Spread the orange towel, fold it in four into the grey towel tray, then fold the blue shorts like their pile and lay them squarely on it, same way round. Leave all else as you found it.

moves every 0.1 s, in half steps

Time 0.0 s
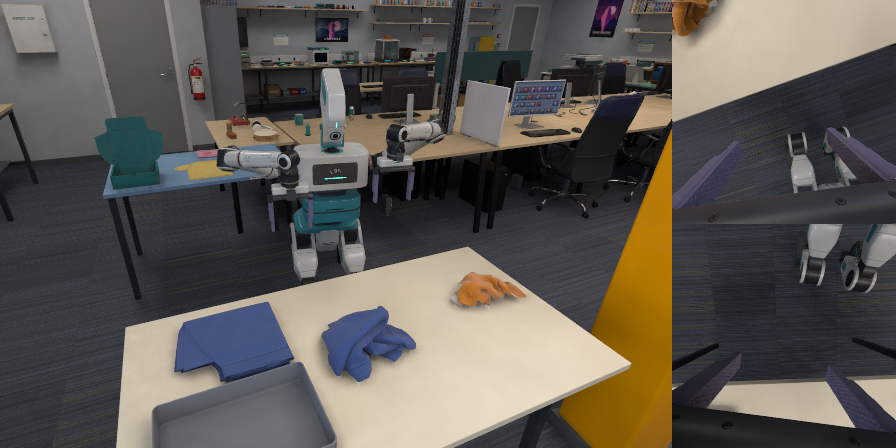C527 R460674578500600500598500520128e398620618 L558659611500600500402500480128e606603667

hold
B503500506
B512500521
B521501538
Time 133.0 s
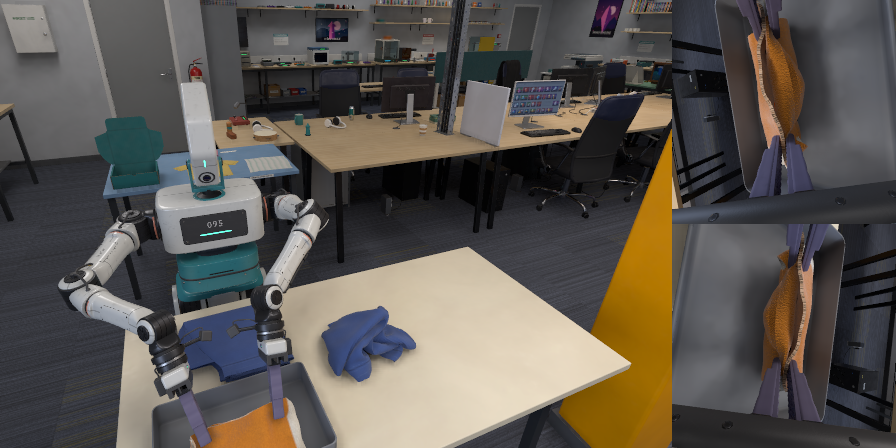C527 R431703386540582458533445423010e340653453 L468703401512583446467555577008e483627507

R483536538521502512500 L484536540524500507500
R484530534521502512500 L485528536522498508500
R489520527517500511500 L489522527518498507500
R494514520512500508500 L491516518513500505500
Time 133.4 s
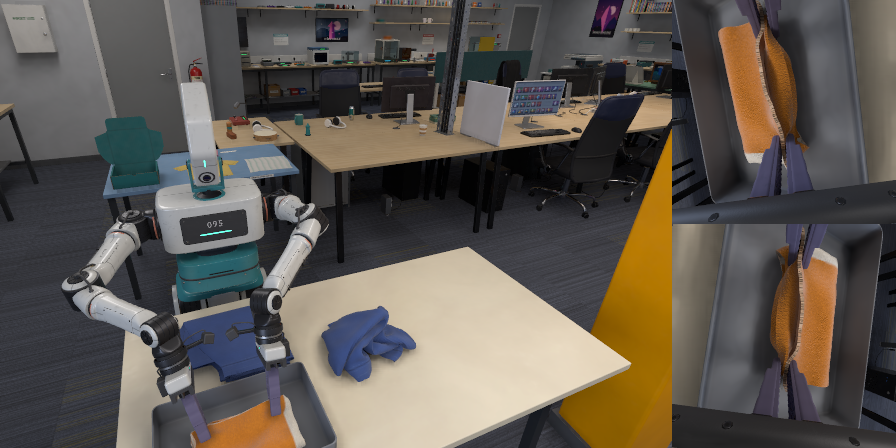C527 R428709392533589469535458416010e343653453 L465709408508590458464542583008e483630506

R496508511507502505500 L494508509
L498502502504500501500
hold
hold
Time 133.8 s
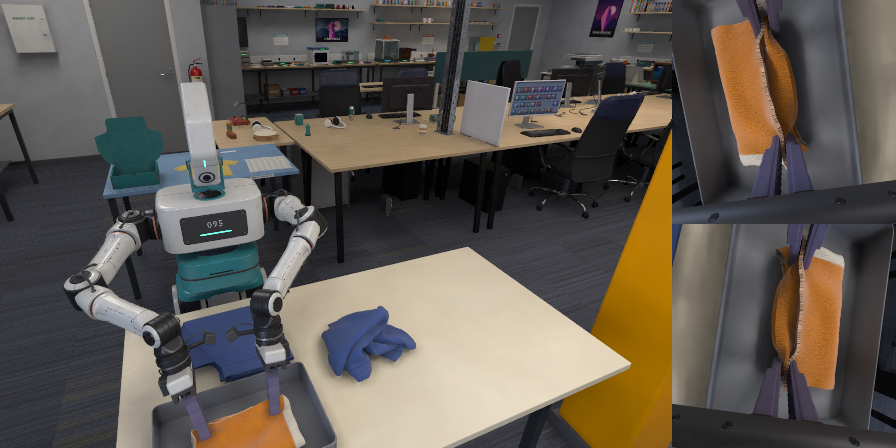C527 R428711394530591472536462415010e344653453 L464711410506592462464537586008e482631505

hold
hold
R498498502502500502510 L499498504500500500510
R499496504502500502522 L499496506500500500524
R499494506 L499496506
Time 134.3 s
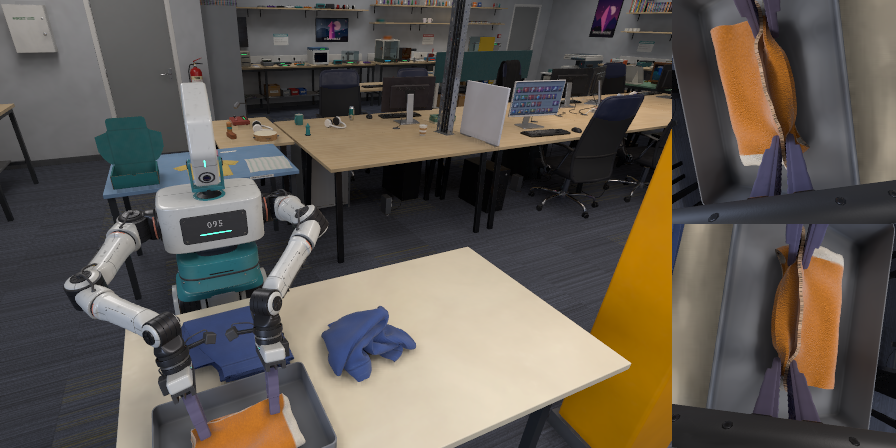C527 R427710395530592473536463414020e344653453 L464710411506592462464537585008e483630505

R497496505502500500528 L499496506502500502540
R497496505 L497496507
R499496504502500502500 L497496505
R499496504 L498496502
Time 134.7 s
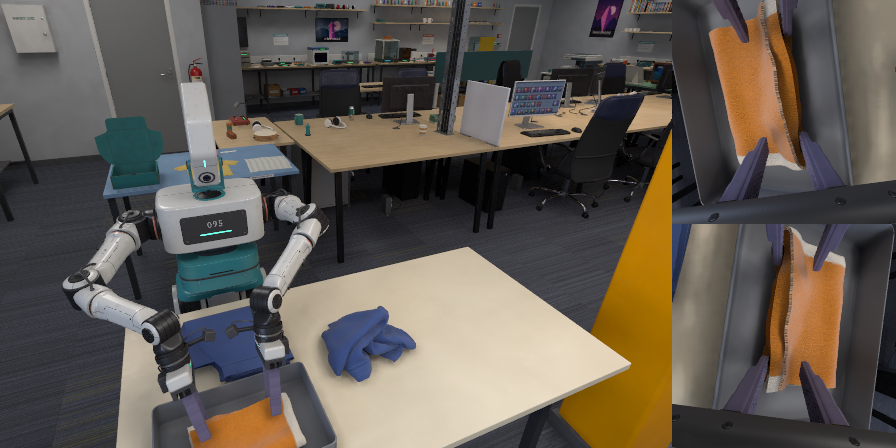C527 R427710396530592474536464414048e343652453 L464710412506593463464536586048e483630506

hold
L500500500
hold
hold
R498492502 L498492502502500500500
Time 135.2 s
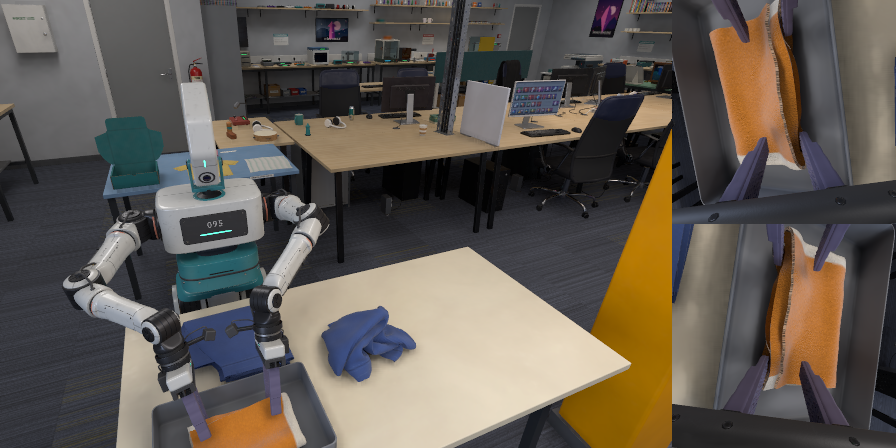C527 R427709396529592474536465414048e343652453 L464709412506593463464536586048e483629506

R497484507 L497484507502500500503
R496472511502498500500 L494472511502500502500
R495464513 L495464513
R493456516502500502500 L495454515502500502500
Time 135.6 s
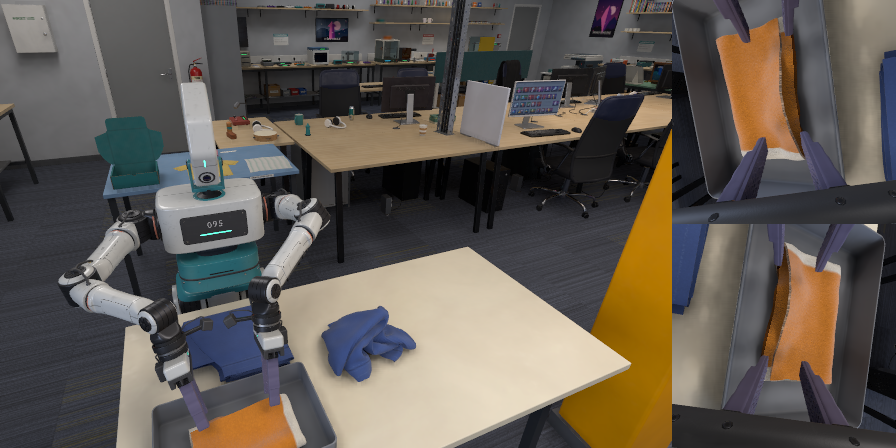C527 R426702399530592476537465414048e342649453 L463702414505593465463535586051e484626507

R491450518502500502500 L494450520504500501500
R489446518504500501500 L496446519504500501500
R489448517504500501503 L496446519504500501500
R489448517504500501500 L499448523504500501500
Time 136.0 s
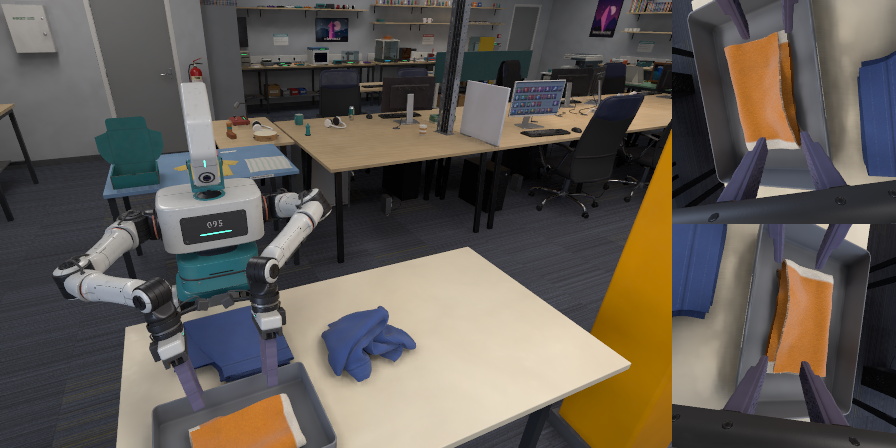C527 R424691403529593478537468413048e340644453 L462690419504594467463532587051e485620510

R488450519505500503504 L501450524504500501500
R488452523507500505500 L499454527507500503500
R489456525507500507500 L500456531511500504503
R485458526509500506500 L505456534511498504500
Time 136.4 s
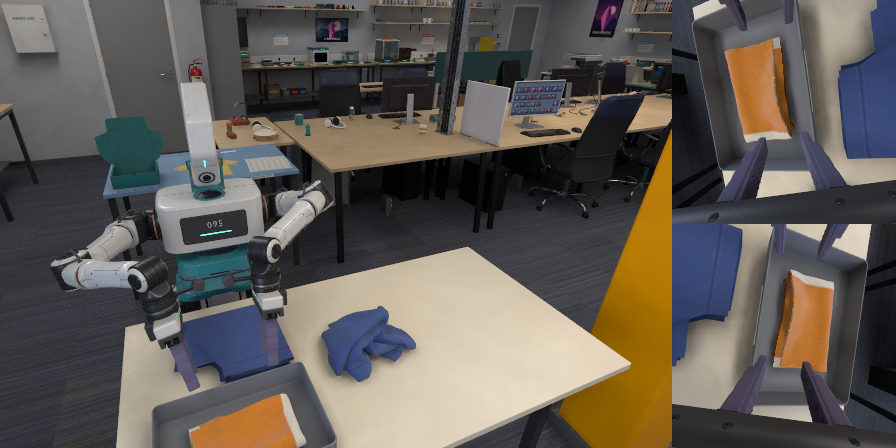C527 R421680408525595483538474411052e340638454 L462680425502596473462526589051e486614514

R483458528509500506503 L506458538511498502504
R482460530509500506500 L506460542511500502500
R482462530509500506500 L509462543511500504500
R483466528507500507500 L510466539511500504500
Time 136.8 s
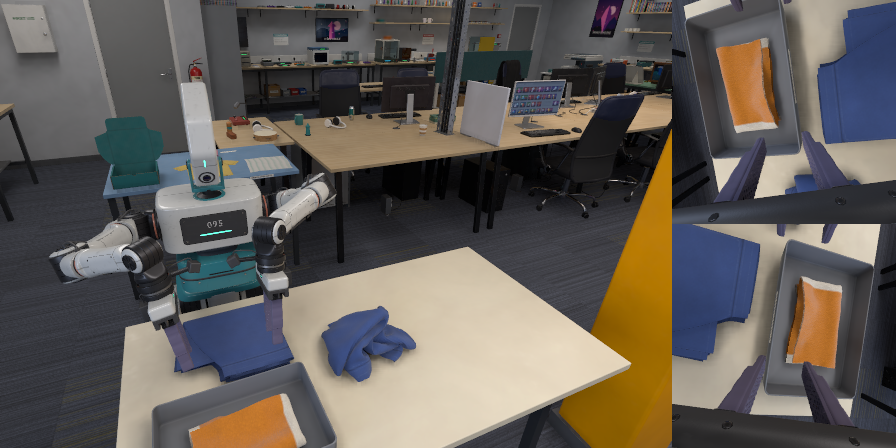C527 R417672413522597488539481410055e340633455 L463672433501598479461519590055e489610518

R485472528507500507500 L507474535509500502500
R488480521 L508480529507500503500
R493488514505500503500 L506486521
R495494507 L502494510
